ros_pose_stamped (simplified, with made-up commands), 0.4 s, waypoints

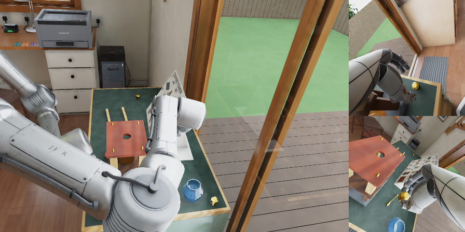R 599 -190 267, 2 -1 -100, 28 96 0, 19, tips 15 31 134, 26 66 135, 6 65 136, -11 47 60. L 343 -179 92, -1 0 -100, -39 92 1, 66, tips 12 -10 134, 26 -92 135, 7 -92 135, -11 -43 71. Base. Camera 205 -751 866, 48 67 -57, 84 -53 9
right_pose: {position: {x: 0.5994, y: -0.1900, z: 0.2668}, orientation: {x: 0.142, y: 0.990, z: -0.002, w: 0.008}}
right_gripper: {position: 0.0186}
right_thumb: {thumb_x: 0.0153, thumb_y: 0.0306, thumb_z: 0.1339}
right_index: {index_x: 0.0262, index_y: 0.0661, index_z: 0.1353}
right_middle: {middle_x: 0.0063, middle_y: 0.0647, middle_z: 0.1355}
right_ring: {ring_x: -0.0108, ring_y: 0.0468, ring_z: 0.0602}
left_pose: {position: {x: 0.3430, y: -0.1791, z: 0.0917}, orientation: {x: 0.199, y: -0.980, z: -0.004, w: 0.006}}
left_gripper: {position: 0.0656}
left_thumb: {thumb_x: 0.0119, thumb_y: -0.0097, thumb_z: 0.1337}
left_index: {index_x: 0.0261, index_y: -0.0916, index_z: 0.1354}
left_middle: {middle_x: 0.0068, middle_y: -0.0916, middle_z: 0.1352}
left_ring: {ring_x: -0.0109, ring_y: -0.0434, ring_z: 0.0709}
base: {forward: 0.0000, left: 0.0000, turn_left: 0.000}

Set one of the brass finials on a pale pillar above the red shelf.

right_pose: {position: {x: 0.5185, y: -0.1596, z: 0.3158}, orientation: {x: 0.051, y: 0.999, z: 0.000, w: 0.004}}
right_gripper: {position: 0.0037}
right_thumb: {thumb_x: 0.0163, thumb_y: 0.0485, thumb_z: 0.1289}
right_index: {index_x: 0.0244, index_y: 0.0566, index_z: 0.1323}
right_middle: {middle_x: 0.0058, middle_y: 0.0564, middle_z: 0.1312}
right_ring: {ring_x: -0.0108, ring_y: 0.0469, ring_z: 0.0602}
left_pose: {position: {x: 0.3506, y: -0.1777, z: 0.0661}, orientation: {x: 0.233, y: -0.972, z: 0.001, w: 0.003}}
left_gripper: {position: 0.0658}
left_thumb: {thumb_x: 0.0115, thumb_y: -0.0094, thumb_z: 0.1338}
left_middle: {middle_x: 0.0067, middle_y: -0.0917, middle_z: 0.1352}
left_ring: {ring_x: -0.0109, ring_y: -0.0433, ring_z: 0.0703}
